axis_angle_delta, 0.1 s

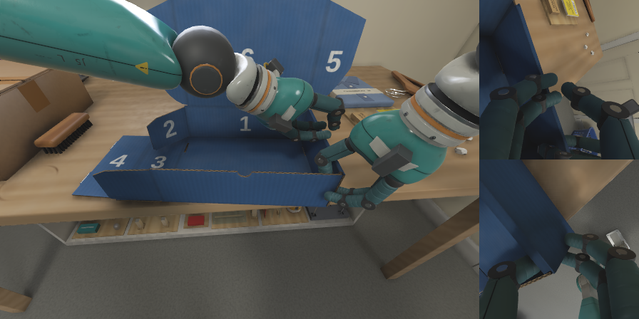R 388 -147 799, 23 26 -94, -59 -73 -35, 0, tips 0 -7 141, 12 14 144, -12 6 143. L 478 -153 857, 25 -82 -51, -37 -57 74, 1, tips 0 11 145, 12 -10 146, -12 -4 144. Base. Head 0 42. Camera 190 1 1039, 74 0 -67, 0 -100 0

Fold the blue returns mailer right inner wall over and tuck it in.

right position: 0.0 -0.1 -0.4; rotation: 0.99 0.12 0.12 0.5; gripper: 0.0; thumb: 0.0 -0.5 0.1; index: 0.0 -0.1 0.0; middle: 0.0 0.7 0.2
left position: -0.1 0.2 -1.2; rotation: 0.93 0.33 0.16 1.0; gripper: 2.0; thumb: 0.0 0.0 0.0; index: 0.0 0.0 0.0; middle: 0.0 -3.9 0.8
base: 0.0 0.0 0.0
